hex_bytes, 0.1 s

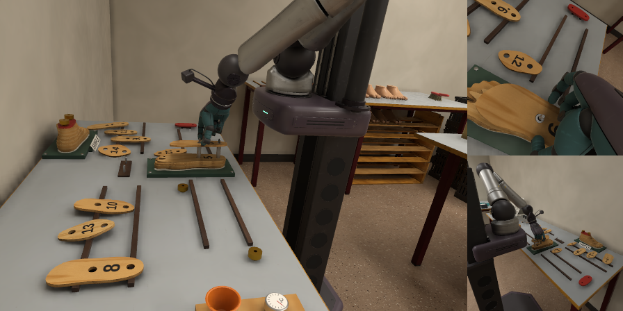R -62 299 859, -14 97 -18, -23 15 96, 32, tips 16 15 111, 16 78 109, 6 45 64, -10 43 56, -22 42 51. Base. Camera 378, 3 35 93, 100 -10 0

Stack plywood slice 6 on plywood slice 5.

800800800800800800D4B800800800800800800800800800800800800800800800800800800
